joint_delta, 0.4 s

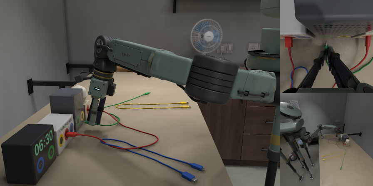R joints -56 102 82 102 87 85 -47, 779 26 42, 25 -1 -97, -2 -100 0, 10. Torso joints 561. Base. Camera 561 814 354, 8 -96 -26, -100 -8 0

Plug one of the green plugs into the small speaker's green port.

R556509512394435570552490 B500500500
